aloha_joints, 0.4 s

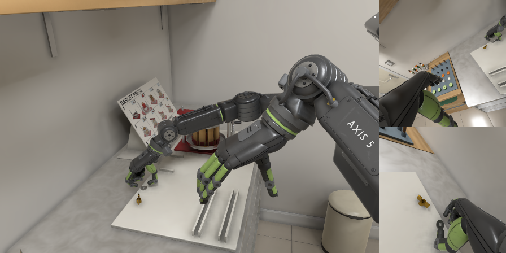R joints 82 21 -98 40 93 -41 2, 713 -186 22, -1 1 -100, 95 32 0, 19, tips 17 23 107, 17 71 108, 6 43 74, -10 40 66, -21 39 59. L joints 112 65 -73 124 87 -96 58, 405 248 318, 0 -1 -100, -100 -1 0, 96, tips 15 12 123, 21 -106 124, 4 -106 125, -13 -107 122, -28 -104 102. Torso joints 426. Base. Camera 436 693 626, 10 -92 -39, -99 -10 -4
[1.958, 1.135, -1.278, 2.162, 1.514, -1.678, 1.019, 1.00, 0.015, 0.012, 0.123, 0.021, -0.106, 0.124, 0.004, -0.106, 0.125, -0.013, -0.107, 0.122, -0.028, -0.104, 0.102, 1.436, 0.362, -1.708, 0.705, 1.621, -0.709, 0.028, 0.20, 0.017, 0.023, 0.107, 0.017, 0.071, 0.108, 0.006, 0.043, 0.074, -0.010, 0.040, 0.066, -0.021, 0.039, 0.059, 0.426, 0.000, 0.000, 0.000]

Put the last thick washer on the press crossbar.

[1.958, 1.135, -1.278, 2.162, 1.514, -1.678, 1.019, 1.00, 0.015, 0.012, 0.123, 0.021, -0.106, 0.124, 0.004, -0.106, 0.125, -0.013, -0.107, 0.122, -0.028, -0.104, 0.102, 1.405, 0.347, -1.697, 0.670, 1.621, -0.690, 0.004, 0.11, 0.017, 0.028, 0.107, 0.017, 0.063, 0.108, 0.006, 0.043, 0.074, -0.010, 0.040, 0.065, -0.021, 0.039, 0.060, 0.426, 0.000, 0.000, 0.000]
